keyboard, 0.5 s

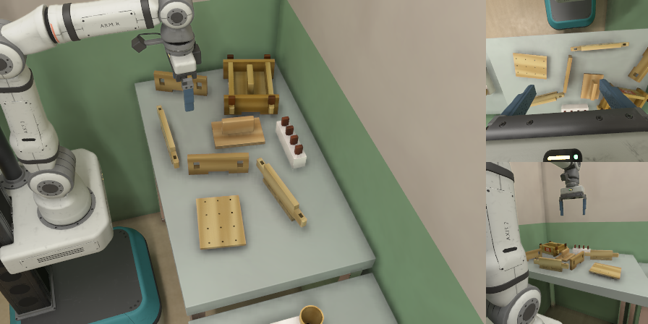R -121 817 905, 0 100 0, -31 0 95, 110. Base. Camera 1152, 2 77 64, 100 -3 0

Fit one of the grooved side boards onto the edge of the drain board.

> d78 s24 e18 x53
